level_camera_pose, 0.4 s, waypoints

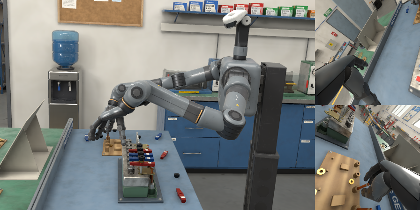R -240 626 1987, -8 100 4, -40 0 -91, 20, tips 16 28 123, 25 65 125, 6 65 125, -13 40 67. L -155 450 1316, -7 99 -15, 92 1 -38, 96, tips 17 13 122, 29 -106 123, 6 -107 125, -18 -107 121. Base. Camera 719, 1 23 97, 100 -5 0
R440657747492600504460500409020t500500500i500500500m500500500r500500500 L461613579493599485592501462096t500500500i500500500m500500500r500500500 B500500500

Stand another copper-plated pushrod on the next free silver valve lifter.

R440657747492600504460501409006t500507501i499491500m500490500
